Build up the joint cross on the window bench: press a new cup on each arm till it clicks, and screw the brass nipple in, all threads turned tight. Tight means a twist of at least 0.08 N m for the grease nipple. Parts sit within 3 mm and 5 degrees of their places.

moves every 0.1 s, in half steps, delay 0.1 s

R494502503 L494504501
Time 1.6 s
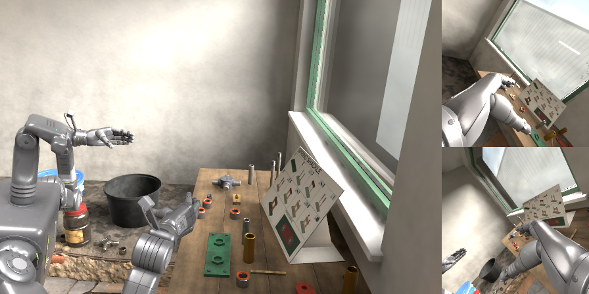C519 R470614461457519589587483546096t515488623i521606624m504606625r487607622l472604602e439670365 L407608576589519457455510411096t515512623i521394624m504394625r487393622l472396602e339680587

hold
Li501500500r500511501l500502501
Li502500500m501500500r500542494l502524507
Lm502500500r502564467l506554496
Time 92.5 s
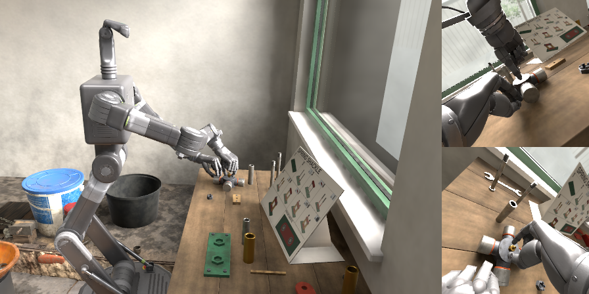C519 R515667638500600499597500475011t514528624i517565626m506544566r490542558l478541553e473606569 L500677650546583468417553519000t514460623i523451625m506451625r490459560l479460554e411635731

R502500502500382502500m500500505r500500504
R502502502500390502500m500499504r500500502l500500502
R502502502502398502500m500500502r500500502e504454455
R504500502502414500500m500500502r500500502
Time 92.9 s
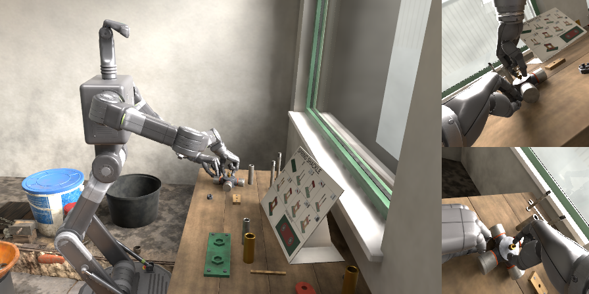C519 R514667638500600498585501552013t515527624i515566626m506544572r490541563l478540556e474600552 L500677650546583468417553519000t514460623i523451625m506451625r490459560l479460554e411635732

R506500503502428500500l500500502
R506502503502436502500r500499501
R506502503500436502500r500499501
R506500503500434500500
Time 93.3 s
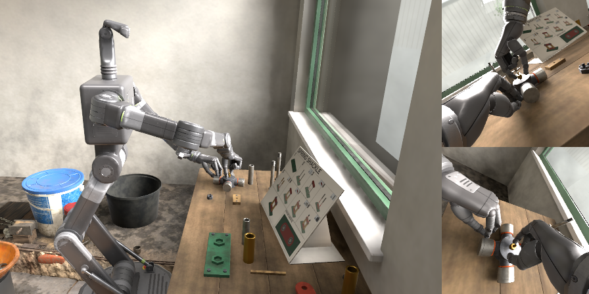C519 R514667638500600499547501588013t515527624i515566626m506544574r490541565l478540559e475593550 L500677650546583468417553519000t514460623i523451625m506451625r490459560l479460554e411635732

R502502504500434500500l501499501e491544515
R502502504502434500500i500499500e488556523
R502504502500422500500t500504501i500494500e491558551
R504506502498406500500
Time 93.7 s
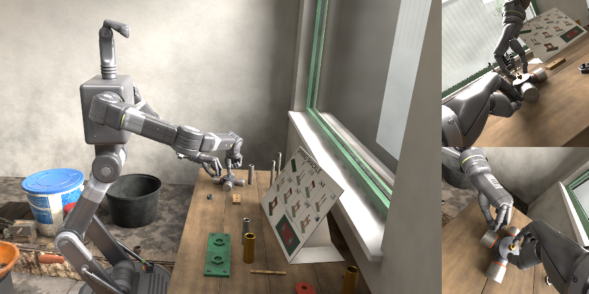C519 R515667638500600499505501600013t515527624i515566626m506544574r490540566l479539560e473601554 L500677650546583468417553519000t514460623i523451625m506451625r490459560l479460554e411635732

R500506504500400502500t500504500i500494500
R500506504500412502500t500506499i500499499
R500504500500440500500t500506499
hold
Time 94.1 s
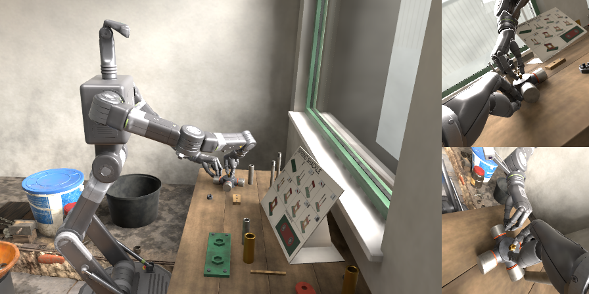C519 R515667638500600500447500584006t515532624i515562626m506544574r490540566l479539560e474605573 L500677650546583468417553519000t514460623i523451625m506451625r490459560l479460554e411635732

R504504498498498498500t500503500
R504504500498506500500t500502499i500496499
R502504502498522500500t501509497i502488497m500500497r500500498l500501498
R502504502500554500500t501515494i503481494r500500497l501500497
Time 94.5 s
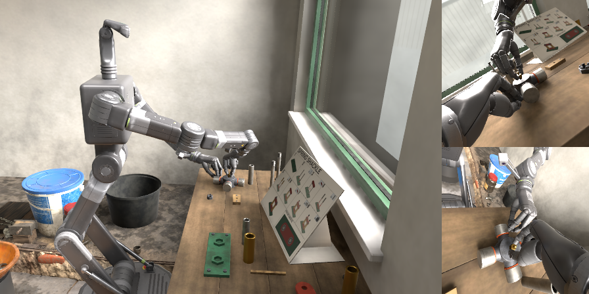C519 R515667638500600500438501579003t515536624i515563625m506544574r490540566l479539560e473604578 L500677650546583468417553519000t514460623i523451625m506451625r490459560l479460554e411635731

R502504500500582498500t502517493i503481493m500500497
R502504498500592498500t502517493m500500497r500500497l501500497e491504384
R502504500500592500500m500500497r500500497
R502504500502588500500t502516494m500500497l500500498
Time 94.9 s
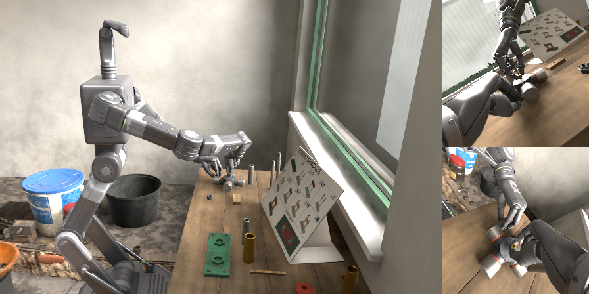C519 R515667638501600498479502598000t515538623i515561625m507544571r490540563l479539557e472607560 L500677650546583468417553519000t514460623i523451625m506451625r490459560l479460554e411635732

R502502500502582498500m500500497r500500497l500500498e501466446
R502504500502576498500
R502504500500574500500m500500497r500501497l500501498
R500504500500574500500
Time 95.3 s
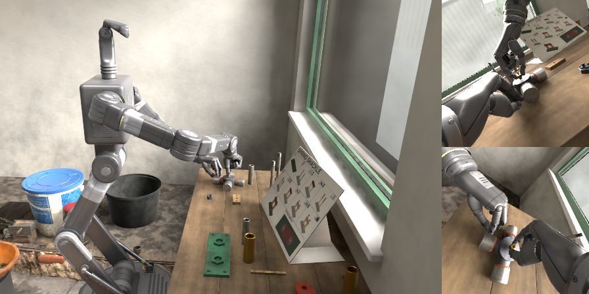C519 R515667638500600499535501594000t516537623i515561625m507544567r490540560l479539554e472602549 L500677650546583468417553519000t514460623i523451625m506451625r490459560l479460554e411635732

R500504502500578500500m500500497l500501498
R502504502500582500500m500500497r499501498
R502504502500594500500e497528532
R502502502500608498500
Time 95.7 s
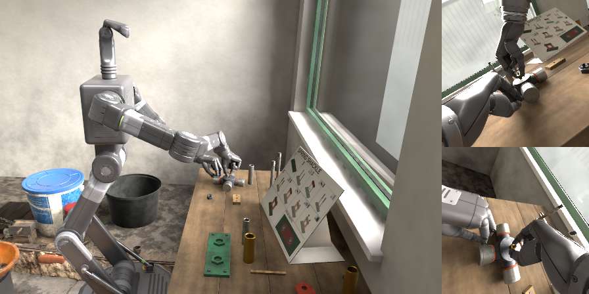C519 R514667638500600499577501564000t516537623i516561625m507544564r490541558l479540552e471605550 L500677650546583468417553519000t514460623i523451625m506451625r490459560l479460554e411635732

R502502504500618498500m500501499r500502499l500501499
R504502504500622498500e499530599
R504502504498622498500
R504502502498622498500
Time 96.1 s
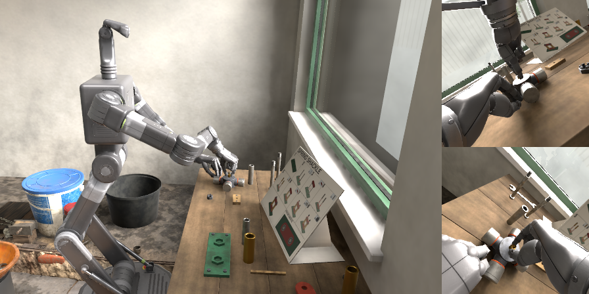C519 R514667638500600500600500492001t516537624i516560625m507545563r490542556l478541551e470612564 L500677650546583468417553519000t514460623i523451625m506451625r490459560l479460554e411635732

R502504502498622500500e487496620
R502504502500620500500t502517494i503486495e495462617
R504502502498586500500t501508498i501493498e499452580 L502504502
R504500502498536500500t500499500i500501500
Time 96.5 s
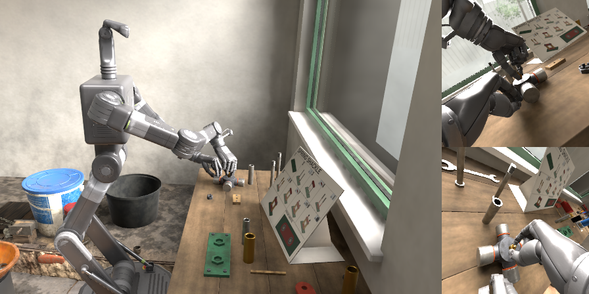C519 R514668639500600500562500421001t515536624i516560625m507545562r490543556l478542551e468612587 L500677650546583468417553519000t514460623i523451625m506451625r490459560l479460554e411635731

R504500500500478500500e520474478
R502500500500434500500t501499500i500502500
R502502498500402502500t501498500i500502500
R500504500500386502500t500498499i499504500
